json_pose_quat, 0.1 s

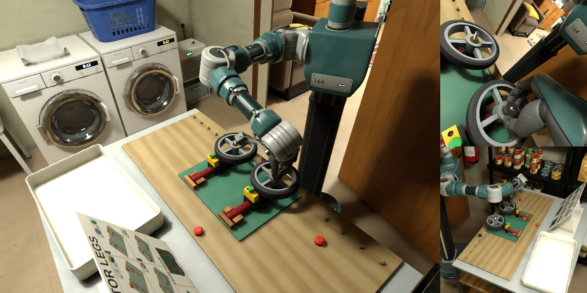R 466 -42 107, 0 0 -100, -98 -18 0, 24, tips 15 27 124, 24 66 125, 6 66 125, -10 40 66, -21 39 59. Base. Camera 1060 118 703, -67 -39 -64, -47 88 -5
{"arm": {"position": [0.466, -0.042, 0.107], "rotation": [0.002, -0.767, 0.642, -0.001], "gripper": 0.024, "thumb": [0.015, 0.027, 0.124], "index": [0.024, 0.066, 0.125], "middle": [0.006, 0.066, 0.125], "ring": [-0.010, 0.040, 0.066], "little": [-0.021, 0.039, 0.059]}, "base": [0.000, 0.000, 0.000]}

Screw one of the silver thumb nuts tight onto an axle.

{"arm": {"position": [0.466, -0.042, 0.106], "rotation": [0.002, -0.723, 0.690, 0.000], "gripper": 0.021, "thumb": [0.015, 0.026, 0.124], "index": [0.024, 0.067, 0.125], "middle": [0.006, 0.062, 0.125], "ring": [-0.010, 0.040, 0.065]}}
